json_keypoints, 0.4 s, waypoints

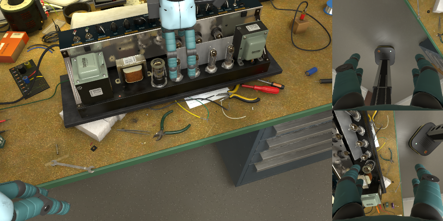R 464 -500 280, -1 0 -100, -59 81 1, 112, tips 19 -66 131, 19 66 131, -19 66 131, -19 -66 131. L 447 -58 344, 0 0 -100, 0 -100 0, 112, tips 19 66 131, 19 -66 131, -19 -66 131, -19 66 131. Camera 252 -95 684, 31 -51 -80, -88 -48 -4
{"right": {"points": [465.5, -500.9, 399.7, 503.0, -553.7, 279.1, 425.6, -447.1, 280.3], "thumb": [18.6, -65.9, 131.1], "index": [18.6, 65.7, 131.2], "middle": [-18.6, 65.7, 131.2], "ring": [-18.6, -65.7, 131.2]}, "left": {"points": [447.4, -57.9, 464.5, 447.3, -123.5, 344.3, 447.3, 8.2, 344.6], "thumb": [18.6, 66.1, 131.0], "index": [18.6, -66.1, 131.0], "middle": [-18.6, -66.1, 131.0], "ring": [-18.6, 66.2, 131.0]}}

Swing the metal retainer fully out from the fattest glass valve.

{"right": {"points": [506.8, -532.3, 347.0, 564.3, -564.7, 227.2, 449.5, -500.2, 226.9]}, "left": {"points": [447.4, -57.9, 464.4, 447.3, -123.6, 344.3, 447.3, 8.1, 344.4]}}
